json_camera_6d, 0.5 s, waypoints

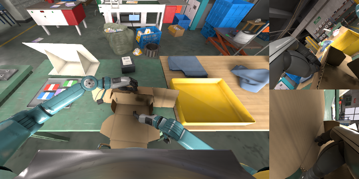R 62 163 578, 3 -6 100, -100 -9 3, 96, tips 15 -13 123, 21 107 124, 4 106 125. L -2 -1 500, 59 35 73, -78 49 39, 0, tips 13 -47 122, 21 -54 126, 4 -53 125. Base. Head 0 54. Camera 1378, 0 -58 -81
{"right": {"position": [0.062, 0.163, 0.578], "rotation": [-0.085, 0.995, 0.061, -0.996, -0.087, 0.028], "gripper": 0.096, "thumb": [0.015, -0.013, 0.123], "index": [0.021, 0.107, 0.124], "middle": [0.004, 0.106, 0.125]}, "left": {"position": [-0.002, -0.001, 0.500], "rotation": [0.219, 0.797, -0.562, -0.778, 0.490, 0.393], "gripper": 0.000, "thumb": [0.013, -0.047, 0.122], "index": [0.021, -0.054, 0.126], "middle": [0.004, -0.053, 0.125]}, "base": [0.000, 0.000, 0.000], "head": [0.001, 0.950]}

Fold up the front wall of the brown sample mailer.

{"right": {"position": [0.062, 0.171, 0.585], "rotation": [-0.050, 0.998, 0.044, -0.996, -0.053, 0.066], "gripper": 0.096, "thumb": [0.015, -0.013, 0.123], "index": [0.034, 0.113, 0.120], "middle": [0.004, 0.106, 0.125]}, "left": {"position": [-0.005, 0.043, 0.490], "rotation": [0.167, 0.802, -0.574, -0.754, 0.478, 0.449], "gripper": 0.000, "thumb": [0.017, -0.054, 0.120], "index": [0.021, -0.045, 0.122], "middle": [0.005, -0.049, 0.123]}, "base": [0.000, 0.000, 0.000], "head": [-0.001, 0.949]}
